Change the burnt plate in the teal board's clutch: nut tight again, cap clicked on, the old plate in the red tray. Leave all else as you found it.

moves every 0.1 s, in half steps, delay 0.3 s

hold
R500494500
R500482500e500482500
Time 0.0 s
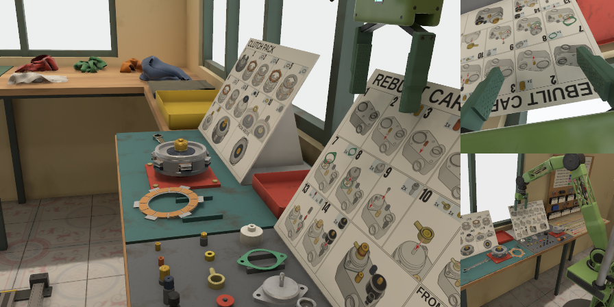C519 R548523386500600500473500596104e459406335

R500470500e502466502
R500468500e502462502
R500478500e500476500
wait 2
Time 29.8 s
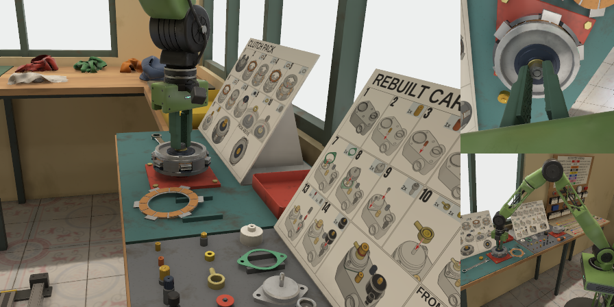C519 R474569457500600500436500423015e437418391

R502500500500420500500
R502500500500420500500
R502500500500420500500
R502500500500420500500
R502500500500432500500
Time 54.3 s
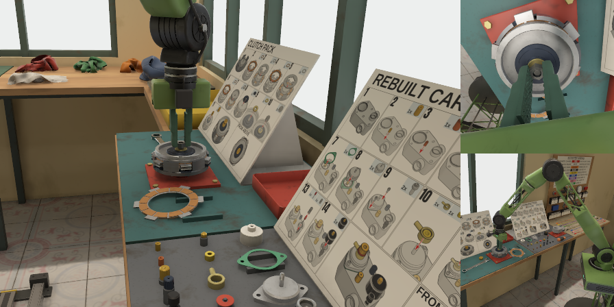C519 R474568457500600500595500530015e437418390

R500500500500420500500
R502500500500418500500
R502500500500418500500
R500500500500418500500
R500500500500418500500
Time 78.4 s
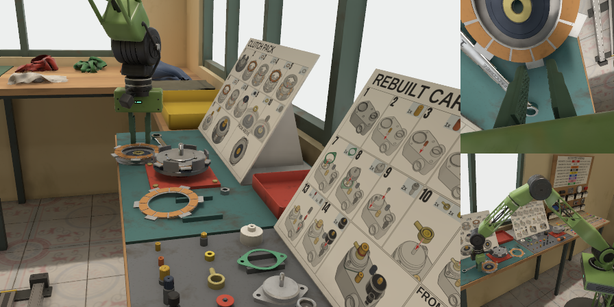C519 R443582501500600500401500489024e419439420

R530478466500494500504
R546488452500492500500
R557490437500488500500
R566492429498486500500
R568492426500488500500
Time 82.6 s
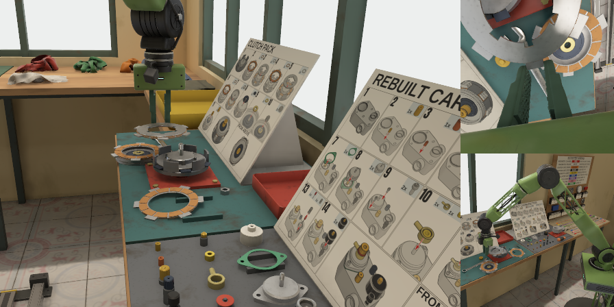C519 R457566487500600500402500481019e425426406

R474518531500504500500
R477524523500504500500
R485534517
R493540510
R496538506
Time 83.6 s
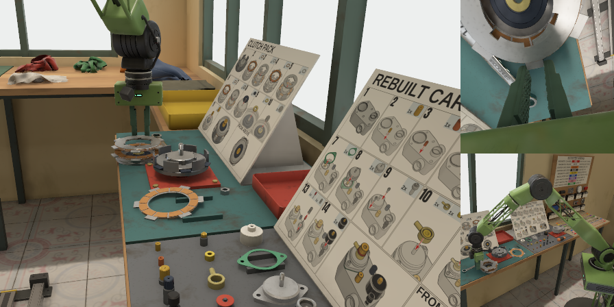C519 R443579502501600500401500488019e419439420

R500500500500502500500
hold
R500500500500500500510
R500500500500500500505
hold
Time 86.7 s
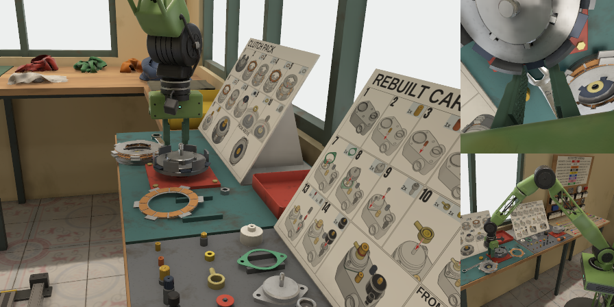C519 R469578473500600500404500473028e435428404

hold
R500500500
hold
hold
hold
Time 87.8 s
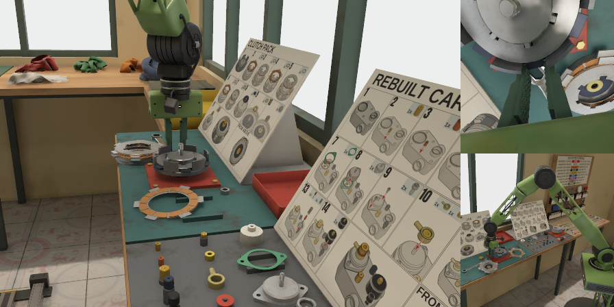C519 R469577473500600501404500473019e435428403

R506460494498504500500
R509464490498508500500
R517472483498512500500
R521482479500516500500
R529492472500522500500
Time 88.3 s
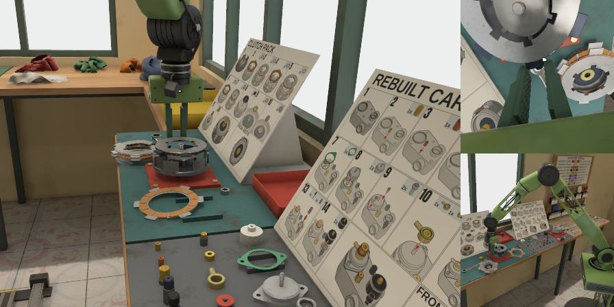C519 R470568473500600500403500474019e434423399

R538496464498528500500
R548498457498534498500
R552500453498536498500
R553498449500538500500
R553498449500540500500
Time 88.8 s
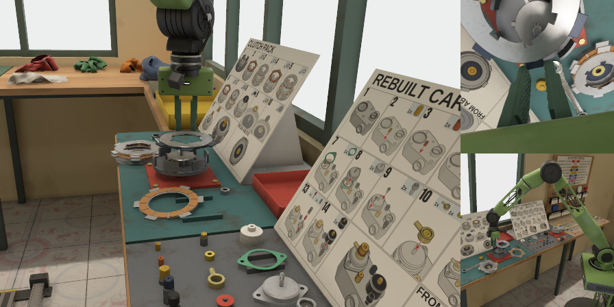C519 R476564466500600500400500492019e437420393

R553498449498540500500
R553500449498540500500
R553500449500540500500
R553500449500540500500
R553500449498540500500
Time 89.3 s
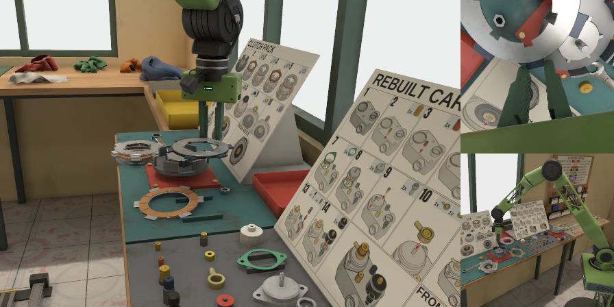C519 R491564453500600500404500528019e445418386

R555500449498540500500
R558500453498540498500
R562504459500538500500
R569512470500536500500
R575518480500532500500
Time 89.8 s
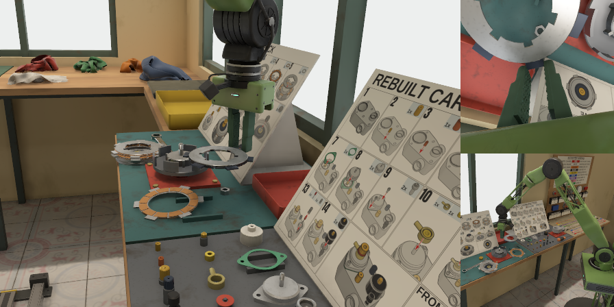C519 R505564440500600500421500561019e454418378

R580524498498528500500
R587530510498526500500
R587534520500522500500
R579532520500518500500
R565526519500514498500
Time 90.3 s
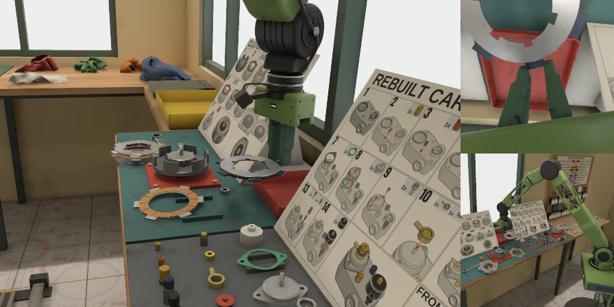C519 R524568433500600499444500583019e466423376

R553520513500512498500
R536514508500508500500
R522508507500504500500
R510504503
R504500502
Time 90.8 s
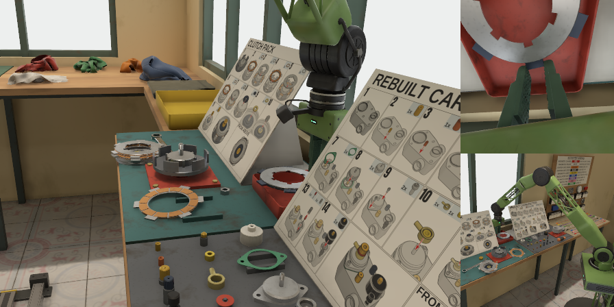C519 R544576438500600499459501591019e479436380

R500498500502500500500
hold
hold
R500504500500502502500
R502508500
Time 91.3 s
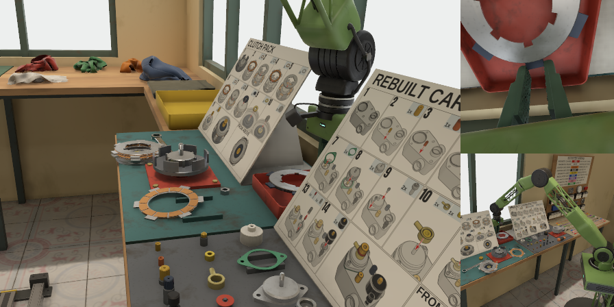C519 R547577439500600499460501592019e481439381

R502516500
R502522500498500500500
R504526498
R504526500
R502520500
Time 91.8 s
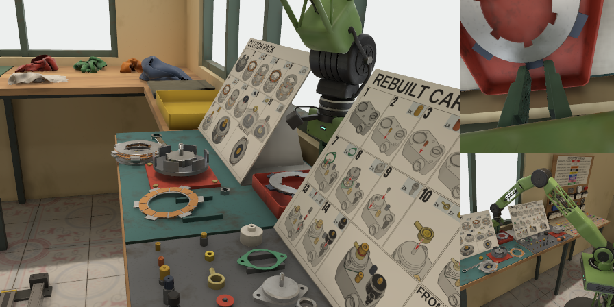C519 R547579439500600500461500592019e482440381

R498512500
hold
hold
hold
R500500500500500500510
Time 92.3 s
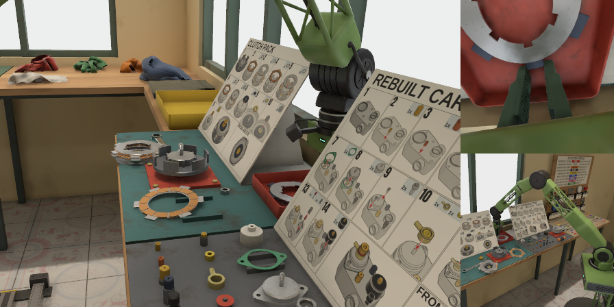C519 R548584439500600499461501592019e484443383

R500500500500500500505
hold
hold
R502498500
R504492500
R498484500500504500500
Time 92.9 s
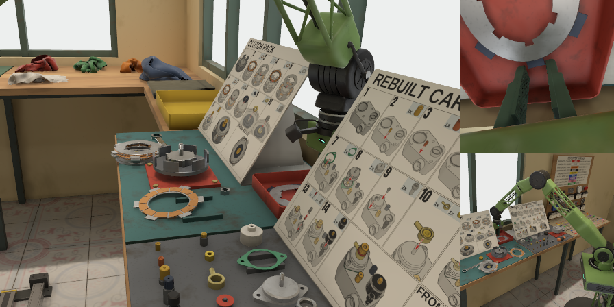C519 R548584439500600499461501592024e484443383

R488474499500508500500
R474472493500514500508
R455480486500526500500
R441486479500542500500
R432486471500558500500
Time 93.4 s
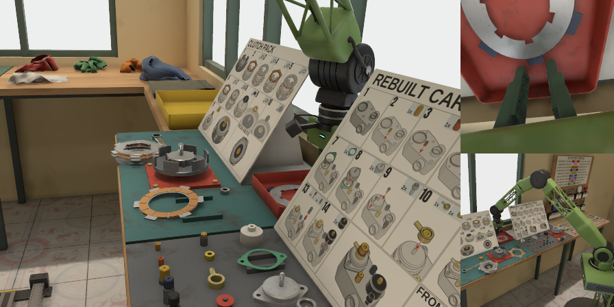C519 R547581439500600499464501593024e482441382

R438490465500570500500
R450492463500574500500
R466496464500572502500
R476498467500568502500
R487500475500556500500
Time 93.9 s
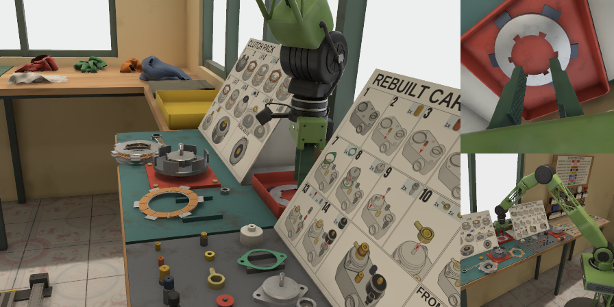C519 R532577432500600499507501600032e474430378

R489500483500538500500
R495500490500520500500
R498500496500508500500
hold
hold
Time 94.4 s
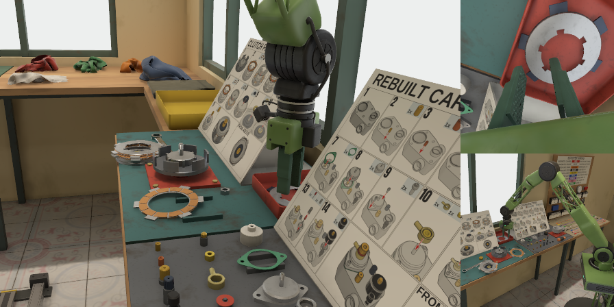C519 R526576425500600500558500582032e471425374

R500508500
R500516500
R500528500
R500532500
R500528500
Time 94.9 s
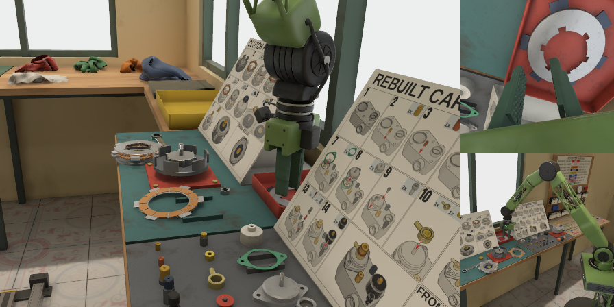C519 R526577424500600500561500579032e471425374

R500516500
R500508500
hold
R500502500
R500502500500498500467
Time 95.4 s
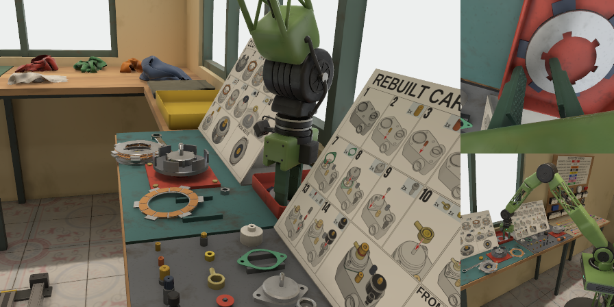C519 R526584424500600500561500579032e473429376

hold
R500500500500500500500
hold
hold
hold
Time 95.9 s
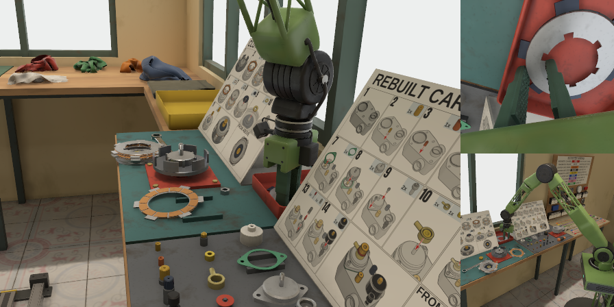C519 R526584424500600500560500580024e474430377

hold
hold
R500492500
R500482500
R498468500
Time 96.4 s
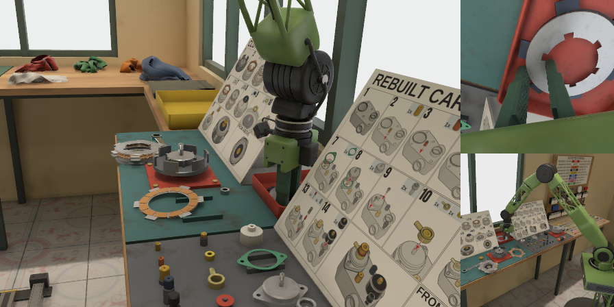C519 R526584424500600500560500580023e474430377

R496458500
R488456499500502500500
R478462497500504500500
R464478496502504500500
R448488493502506498500
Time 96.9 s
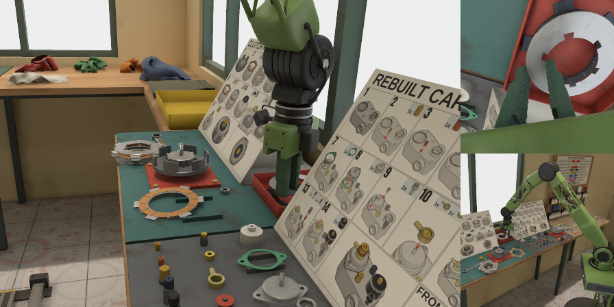C519 R525577424500600500560500580023e471426374

R427500490502510498500
R413504490504512498500
R403506489504512498500
R399506487504512498500
R397506487504512498500
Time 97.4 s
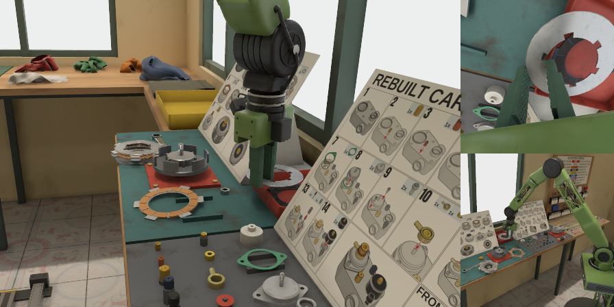C519 R511573422501600502566498575023e462419372

R397508487504512498500
R399508487502512498500
R401506487502512500500
R411504489504512500500
R427504490504510500500
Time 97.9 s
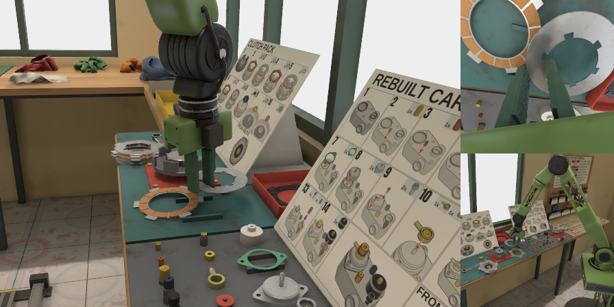C519 R484575419505600505574493567023e448411372

R448506493502506500500
R466510498502504500500
R480512499
R492514500500502500500
hold
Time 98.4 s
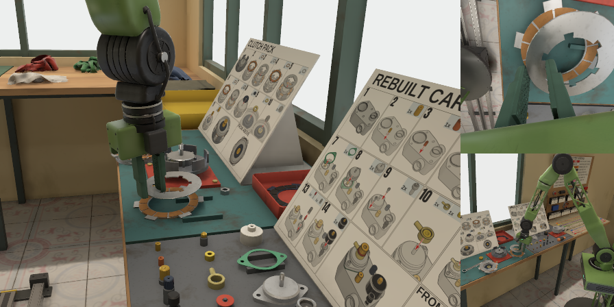C519 R465577416506600507579491561023e437407374

hold
hold
hold
R504500498500490498500
R508498496500476496500
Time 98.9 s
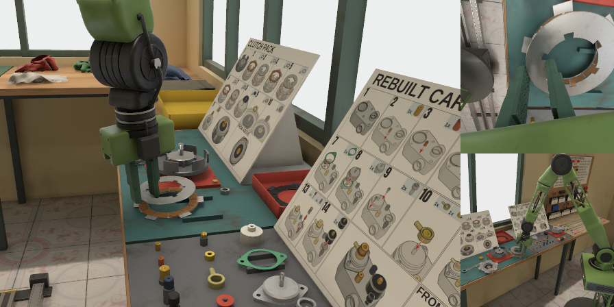C519 R463579416506600507580491560023e436408376

R514494493498458496500
R520490491496444496500
R522490491496436496500
R521490489498434496500
R521490489498434494500
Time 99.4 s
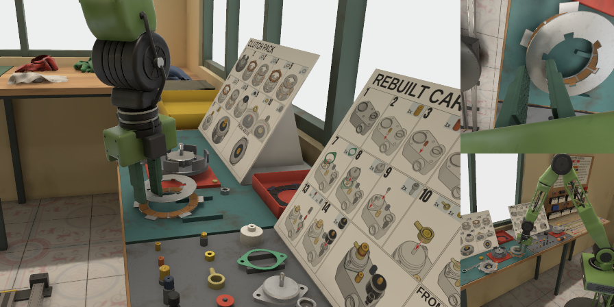C519 R465578415507600507564490576023e437408375

R521490489498434494500
R520496491498440496500
R518506493498454496500
R512518497498468498500
R506532502500482498500
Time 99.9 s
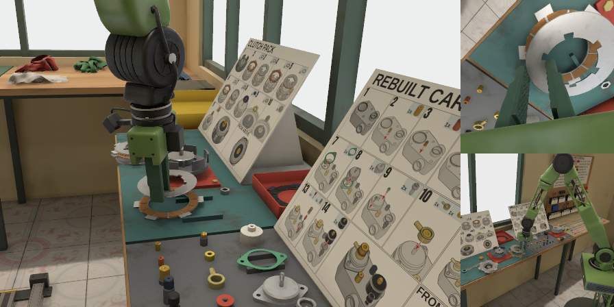C519 R471576412506599508508491599023e440407371

R504538502
R502530502500498500500
R502516502
hold
R500502500
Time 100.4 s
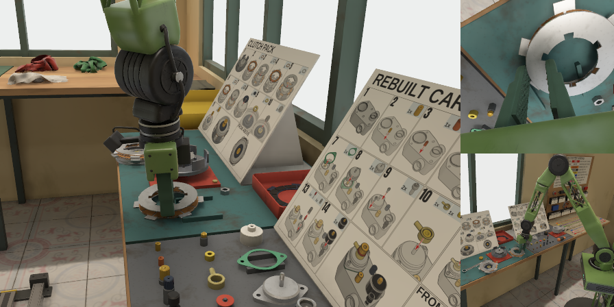C519 R473583412506599509487492599023e445411374

hold
hold
R500502500500500500510
R500502500500500500504
hold
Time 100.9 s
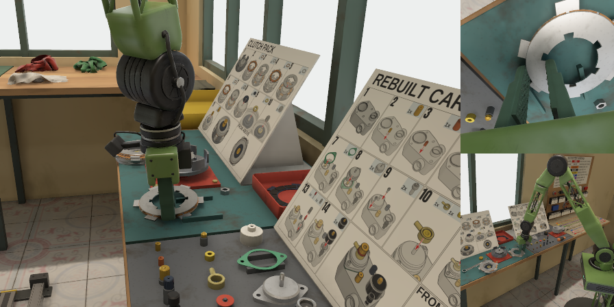C519 R474584412506599509487492599023e446412376

hold
R500494500
R498484500
R498470498
R498454496
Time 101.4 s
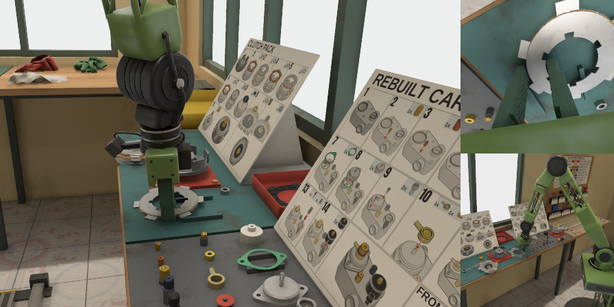C519 R474584412506599509487492599027e447413376

R504450500
R512460507
R525480519
R540500530
R550516537
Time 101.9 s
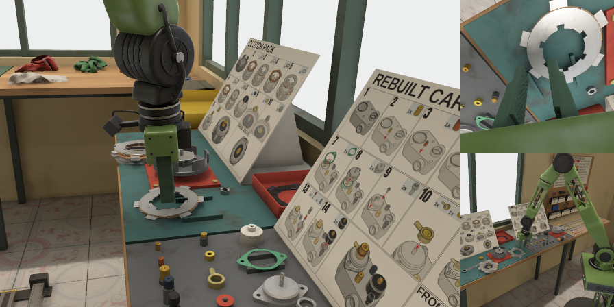C519 R474574412506599509487492599027e442407370

R556524541500502500500
R548522538
R533516528
R519508515500500498500
hold
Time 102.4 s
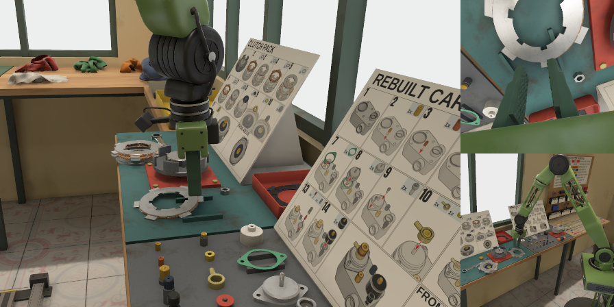C519 R486576421505600508488492599027e447411372

hold
R500500500
hold
R500496500
R498490498
R498488498
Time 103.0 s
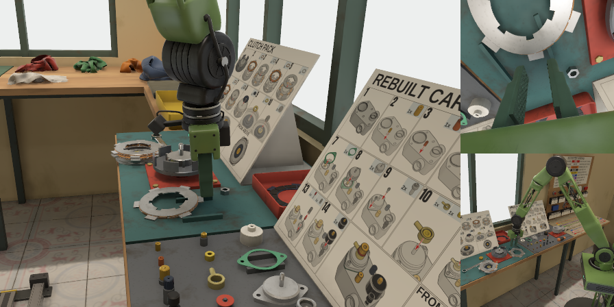C519 R489578423506599508488493599027e450414375

R500494500498502498500
R502510502498502498497
R500528504496502498500
R502534504496502498500
R502528504
